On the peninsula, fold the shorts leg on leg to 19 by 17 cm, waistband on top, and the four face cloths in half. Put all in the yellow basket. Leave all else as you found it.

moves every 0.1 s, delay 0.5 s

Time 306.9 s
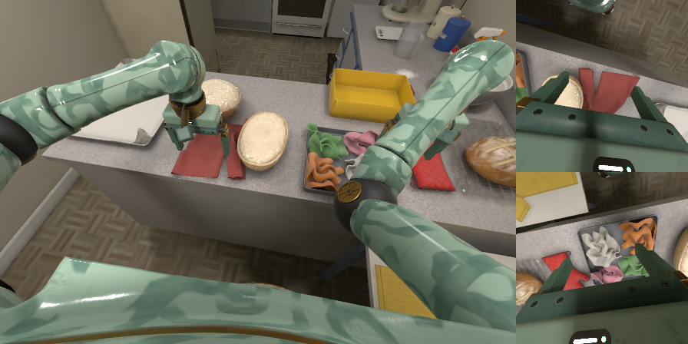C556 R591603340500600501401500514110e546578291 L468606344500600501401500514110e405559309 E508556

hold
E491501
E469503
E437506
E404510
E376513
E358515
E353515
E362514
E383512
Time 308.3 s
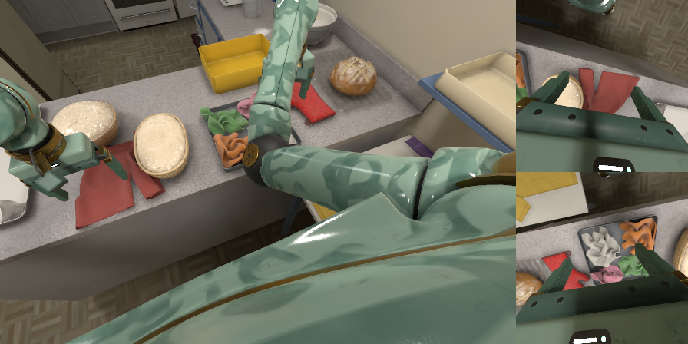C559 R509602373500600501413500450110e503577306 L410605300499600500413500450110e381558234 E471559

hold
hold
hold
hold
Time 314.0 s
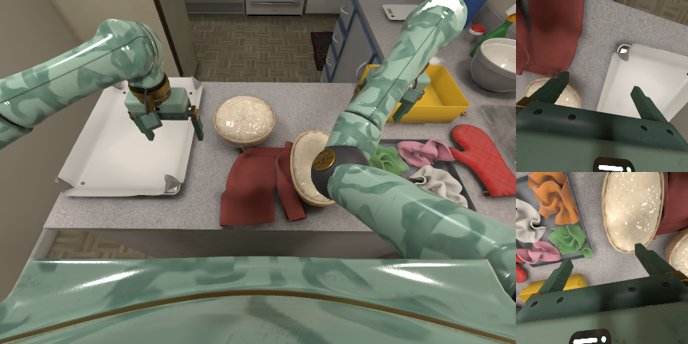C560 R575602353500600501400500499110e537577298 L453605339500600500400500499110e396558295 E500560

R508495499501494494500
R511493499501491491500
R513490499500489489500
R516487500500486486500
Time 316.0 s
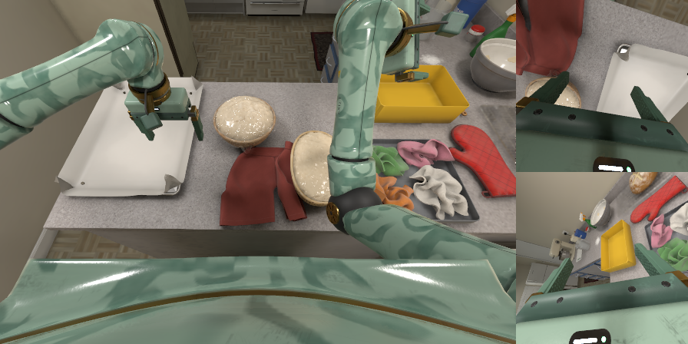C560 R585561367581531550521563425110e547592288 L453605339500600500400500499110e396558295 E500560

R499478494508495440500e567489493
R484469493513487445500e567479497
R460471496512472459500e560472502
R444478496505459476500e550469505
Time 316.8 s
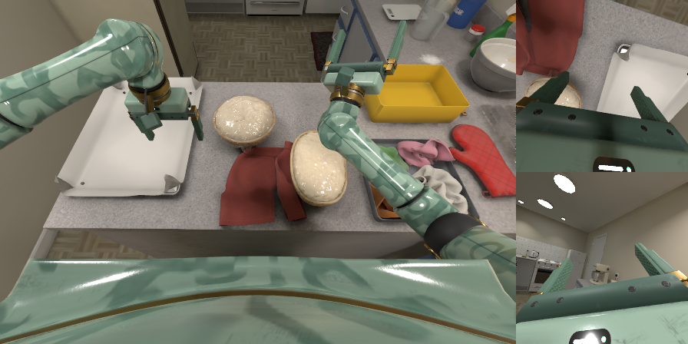C560 R559559376521444580573454449110e591597276 L453605339500600500400500499110e395558295 E500560

R466534460468463490500e531466497
R477541453464468488500
R489547448461474486500
R500549443459479484500e525466490
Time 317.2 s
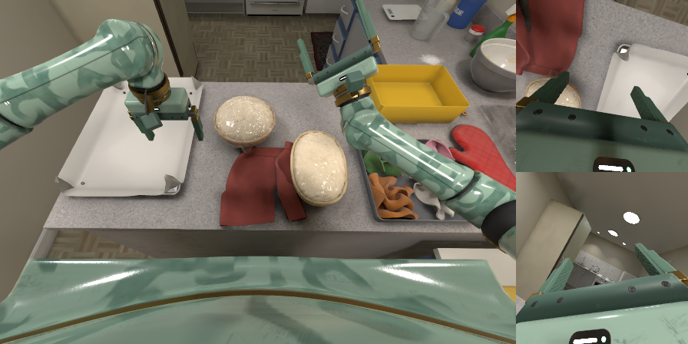C560 R534557372457454578578438506110e608585278 L453605339500600500400500499110e396558295 E500560

R512547441459484482500e522470487
R520543441462488479500e519472487
R524534446471488477500
R524524455484485475500
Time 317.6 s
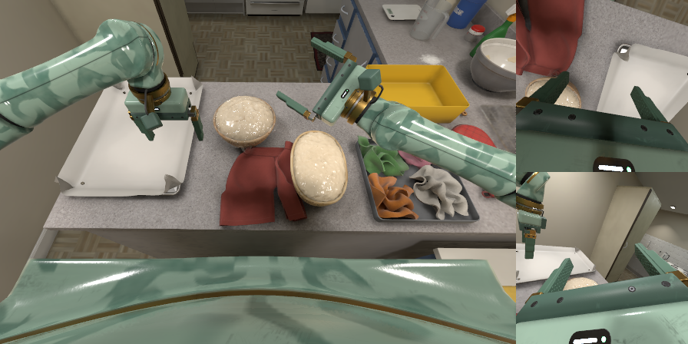C560 R521573354419497558550447568110e621572277 L453605339500600500400500499110e396558295 E500560

R521514466498479475500
R517505478509472476500
R516498487515466478500
R517494492517464480500
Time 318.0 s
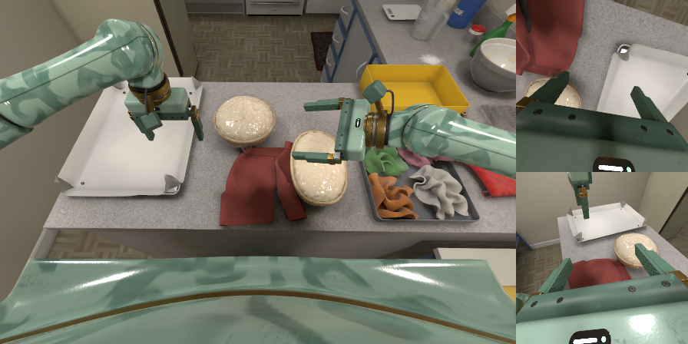C560 R527593329415545528523484596110e631559272 L453605339500600500400500499110e395558295 E500560

R518492496517463482500
R520490498516464483500
R520489501515465484500
R521488502514466485500
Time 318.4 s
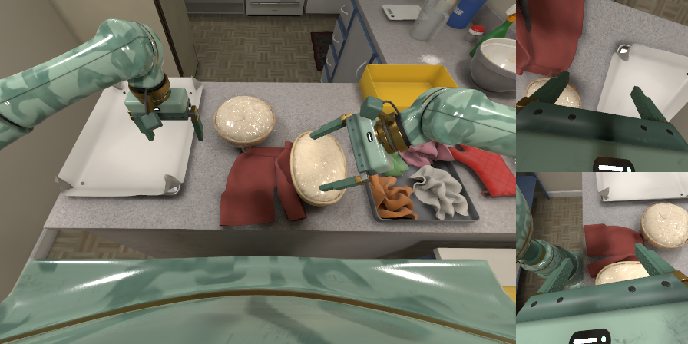C560 R536598316431573503484481597110e633552272 L453605339500600500400500499110e395558295 E500560

R520487504512468485500
R520486505511471486500
R518486507509473488500
R517486507508476489500
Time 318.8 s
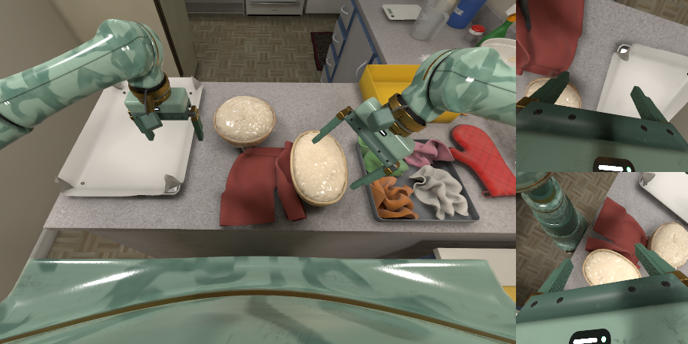C560 R544595314453588492433471568110e630548278 L453605339500600500400500499110e396558295 E500560

R515486507507478490500
R513487507506481490500
R511489506505484491500
R509491505504487493500
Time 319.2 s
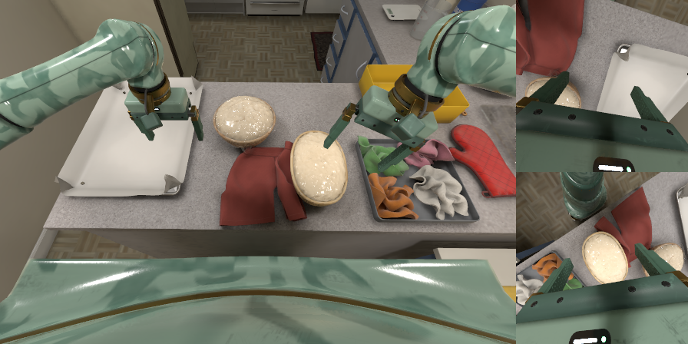C560 R553590316476597492406479526110e628543283 L453605339500600500400500499110e396558295 E500560

R508492504503489495500
R506494503502492496500
R503496502501496497500
R501498501
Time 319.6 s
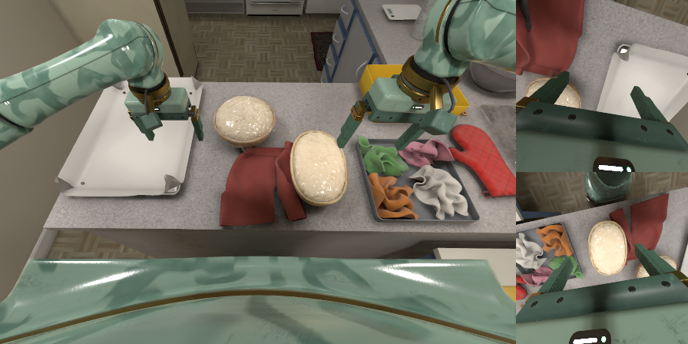C560 R559585319492600497400492494110e627539286 L453605339500600501400500499110e395558295 E500560

hold
R500500500500500500500
hold
hold
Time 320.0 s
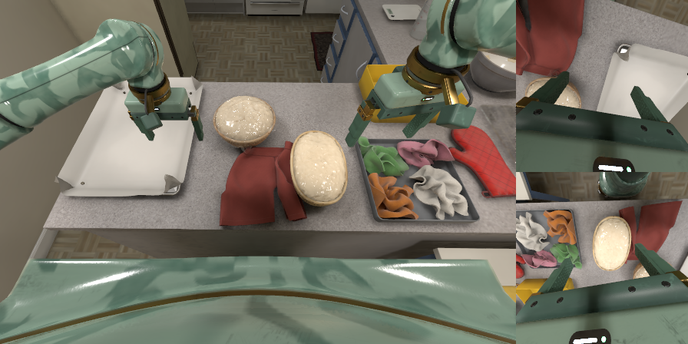C560 R562582320499600500402499480110e626537287 L453605339500600501400500499110e395558295 E500560

R500500499
R500502499
R500505499e501502499 L500499500e499502502
R500508500e501503500 Le499503503
R500511500e501505500 L500499499e498504503
R500512500e501508500 Le498504503
R500515499e501511500 Le498505504
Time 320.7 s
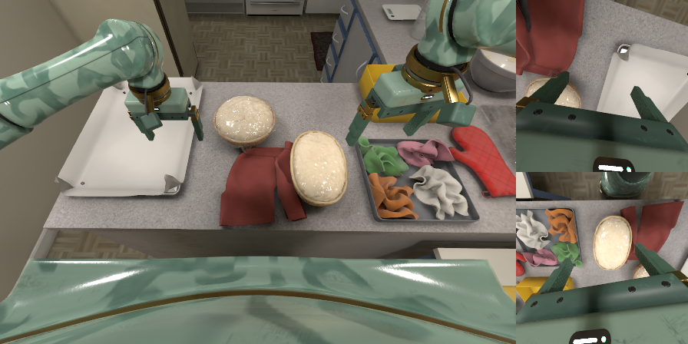C560 R562582321500600500402500479110e625536288 L453605339500600500400500499110e396558295 E500560

R500517499e501513501 L500499500e498506505
R500518500e501515501 Le498506505
R500520500e501517501 Le498506505
R500521500e501517501 Le498506505
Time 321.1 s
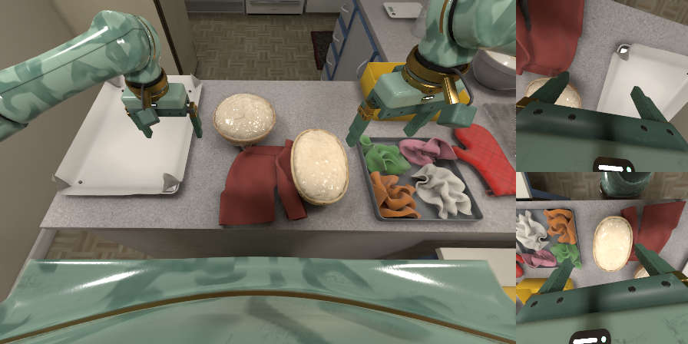C560 R562582320500600500402500479110e626534287 L453601338500600501400500499110e395556295 E500560

R500522499e501518502 Le499507505
R500522499e501518501 Le499506505
R500521500e501518502 Le499505505
R500521500e501518502 Le499506505
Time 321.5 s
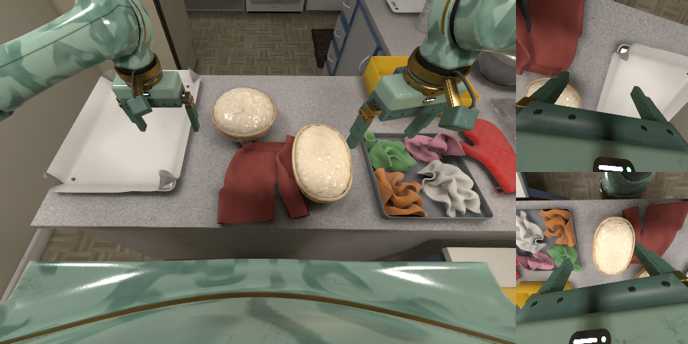C560 R562582319500600500402500479110e626532287 L453594337500600501400500499110e394551296 E500560

R500521500e501518502 Le499506505
R500520500e501518502 Le499505505
R500518499e501518502 Le499506505
R500516499e501517502 Le499507505
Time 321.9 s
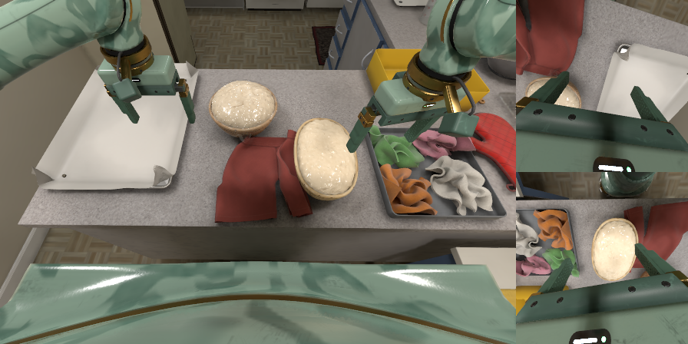C560 R562583318500600500402500479110e627532286 L453585336500600501400500499110e394545297 E500560

R500514500e501514502 L500500500e500505504
R500511500e501511502 Le500503503
R500509499
R500507498e501505501 L500501499e500503502
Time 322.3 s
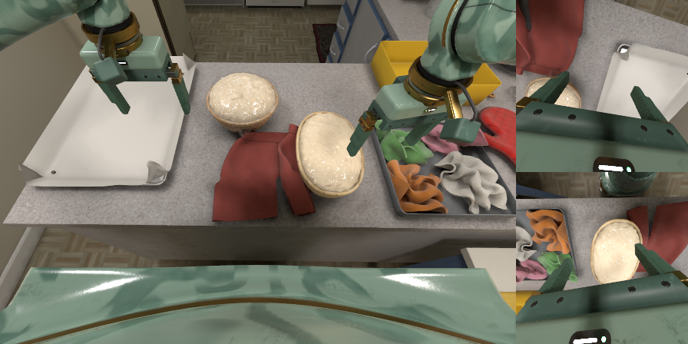C560 R562583316500600500402500479110e627530284 L453576333500600501400500499110e393539297 E500560

R500504499
hold
hold
hold
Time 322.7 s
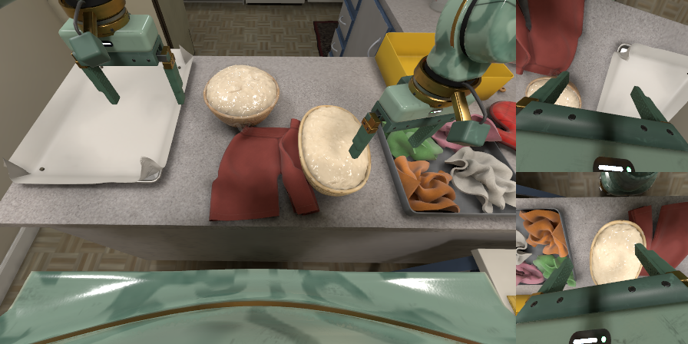C560 R562581314500600500402500479110e628529283 L453569331500600501400500499110e393533296 E500560

hold
hold
L514510502500500495491
L529519504500500490482
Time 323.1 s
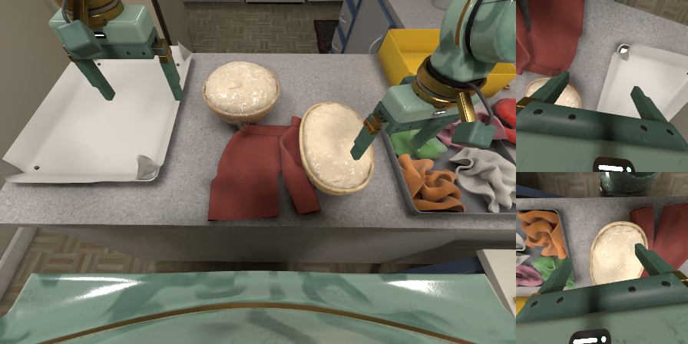C560 R562581312500600500402500479110e628527282 L453566330500600501400500499110e393531296 E500560

L535523505500500488500
L535522505500500488490e515533507
L536522505500500488500
L536523505500500487491
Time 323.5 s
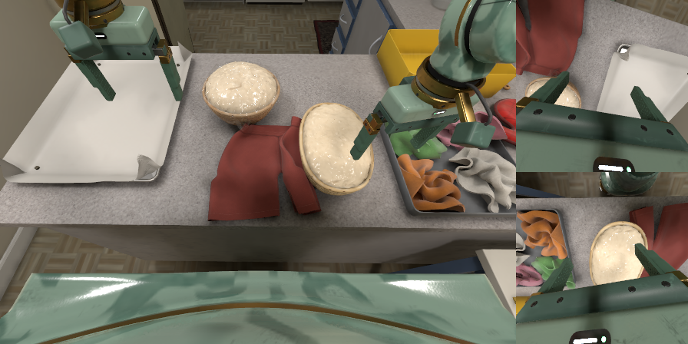C560 R562581313500600500402500479110e628528282 L453566331500600501400500499110e393531296 E500560

L535523505501500487500
L535522505501500488491
L535521505501500488500
L536522505501500487490e519535496
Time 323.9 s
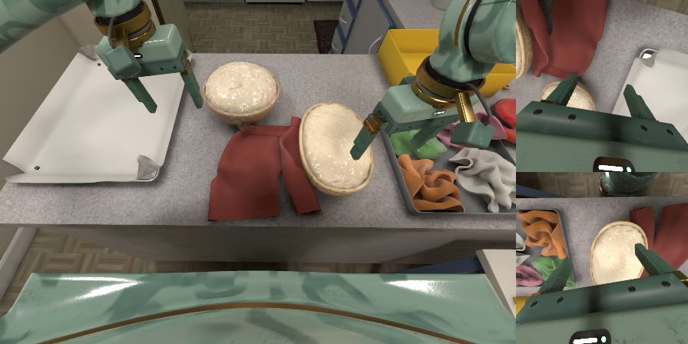C560 R562581313500600500402500479110e628528282 L466575333515599500401515499082e397542299 E500560

L536522505501500487500e520536494
L535522505500500487491e521534493
L534521505500500487500e521531492
L535521505501499488491e522530491
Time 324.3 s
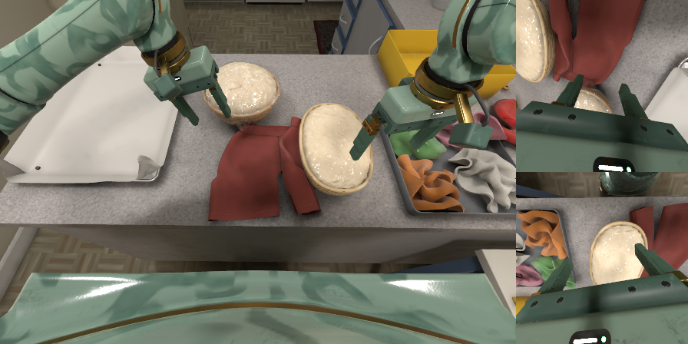C560 R562581313500600500402500479110e628528283 L481585335532595500405532499064e404556300 E500560

L535521505501499488500
L533520505501500488500
L520512503501500492500
hold
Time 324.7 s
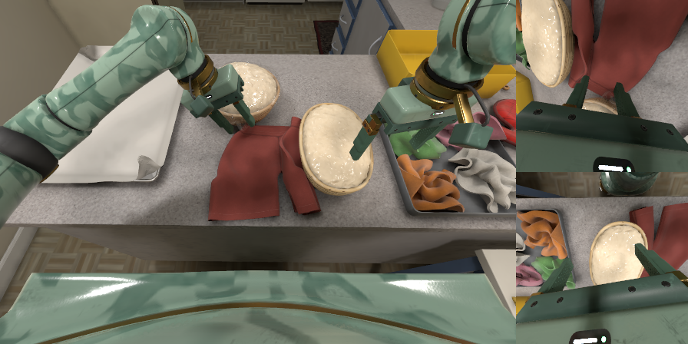C560 R562581313500600500402500479110e628528283 L496594338548588499412548500045e413570299 E500560

L501500500
hold
L501501500500500500497
L503506502500500500497
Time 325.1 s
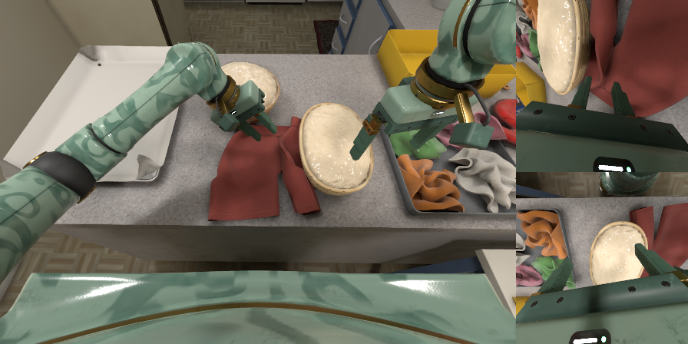C560 R562581313500600500402500479110e628528283 L510603340562578499422562500036e423581295 E500560

L505513504
L507516504
L507515504500500500497
L507513502
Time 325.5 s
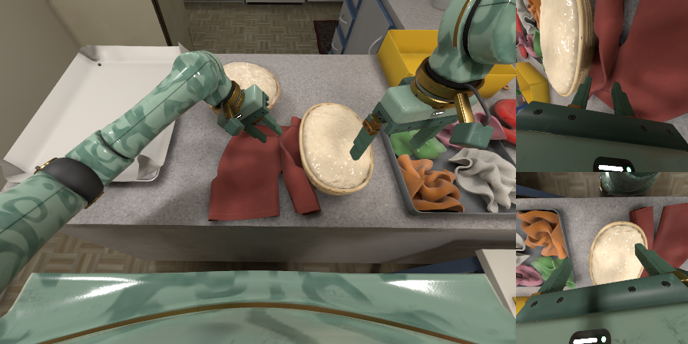C560 R562581313500600500402500479110e628528283 L512605340564577500423564500036e424582295 E500560

L508512501
L509511501
L510510501
L510509500
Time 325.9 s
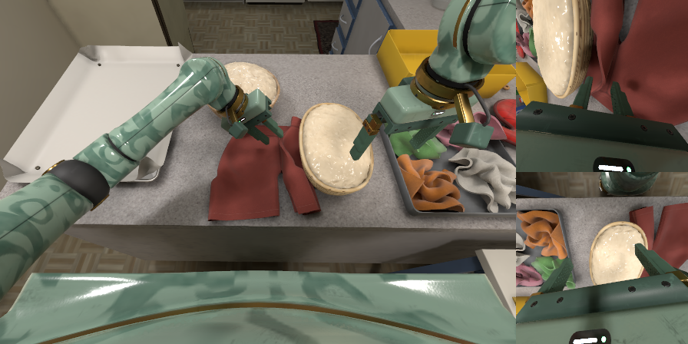C560 R562581313500600500402500480110e628528283 L514609342564577500423564500033e426584294 E500560

L510508499
L508506500
L505504500
hold
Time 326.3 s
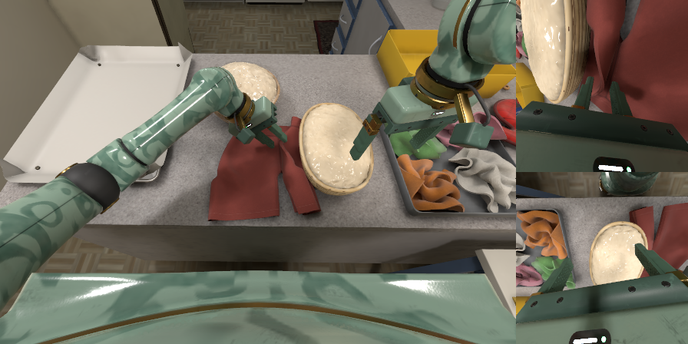C560 R562581313500600500402500480110e628528283 L517614343564577499423564500030e430585294 E500560

hold
L500500500500499500490
hold
hold
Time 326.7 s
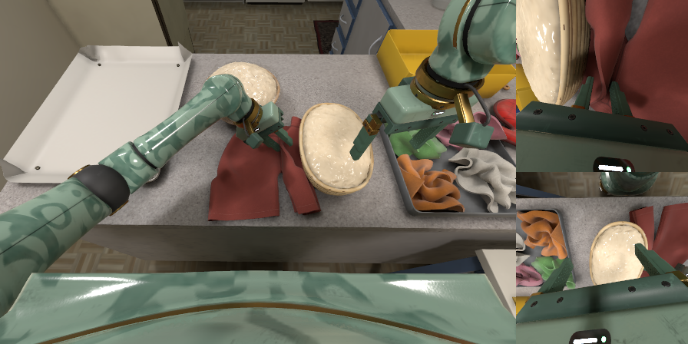C560 R562581313500600500402500479110e628528283 L521618343564577500423564500030e434586294 E500560

hold
L500499499500500500490
hold
hold
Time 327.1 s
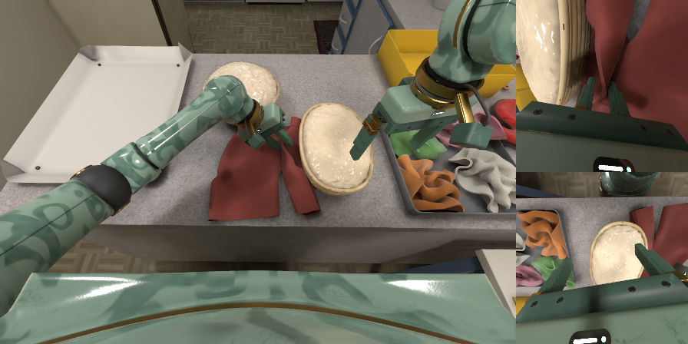C560 R562581313500600500402500479110e628528283 L522619343564577500423564500020e435587293 E500560

L500500500
L500500500500500500495
L500500499500500500495
hold
